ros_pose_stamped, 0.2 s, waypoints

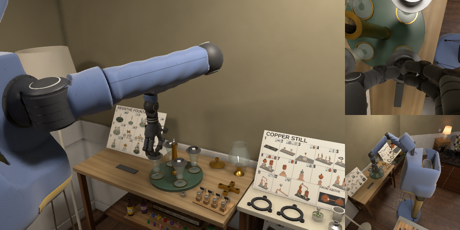R 703 -242 163, 0 0 -100, -98 18 0, 6, tips 0 -16 159, 15 12 160, -15 13 160. Base. Camera -539 -864 891, 87 36 -35, 36 -93 -6
pose: {position: {x: 0.7030, y: -0.2417, z: 0.1635}, orientation: {x: 0.639, y: -0.770, z: 0.001, w: 0.002}}
gripper: {position: 0.0062}
thumb: {thumb_x: 0.0000, thumb_y: -0.0163, thumb_z: 0.1591}
index: {index_x: 0.0152, index_y: 0.0120, index_z: 0.1601}
middle: {middle_x: -0.0152, middle_y: 0.0128, middle_z: 0.1601}
base: {forward: 0.0000, left: 0.0000, turn_left: 0.000}

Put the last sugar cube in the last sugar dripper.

pose: {position: {x: 0.7030, y: -0.2416, z: 0.1636}, orientation: {x: 0.639, y: -0.770, z: 0.001, w: 0.002}}
gripper: {position: 0.0079}
thumb: {thumb_x: 0.0000, thumb_y: -0.0183, thumb_z: 0.1591}
index: {index_x: 0.0152, index_y: 0.0135, index_z: 0.1601}
middle: {middle_x: -0.0152, middle_y: 0.0143, middle_z: 0.1601}
